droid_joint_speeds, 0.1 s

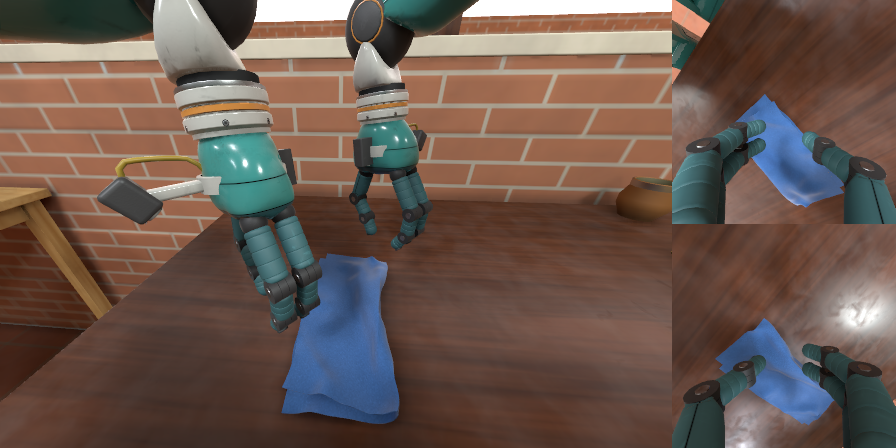R joints 112 32 -113 80 -64 67 18, 484 -74 93, -9 -12 -99, -76 -64 14, 39, tips 0 -29 146, 12 28 147, -12 28 147. L joints 80 46 -71 113 88 -82 -58, 360 59 93, -12 -11 -99, 75 64 -16, 39, tips 0 29 145, 12 -28 147, -12 -28 147. Torso joints 479. Base. Head 0 29. Camera 199 0 260, 88 0 -48, 0 -100 0

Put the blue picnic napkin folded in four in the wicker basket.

[0.09, 0.15, -0.13, 0.31, 0.08, -0.29, 0.63, 0.67, 0.000, -0.014, 0.000, 0.000, 0.010, 0.001, 0.000, 0.000, 0.000, 0.08, -0.11, -0.06, -0.17, -0.04, -0.08, -0.63, 0.67, 0.000, 0.010, 0.000, 0.000, 0.000, 0.000, 0.000, -0.012, 0.001, 0.002, 0.000, 0.000, 0.00, 0.00, 0.00]
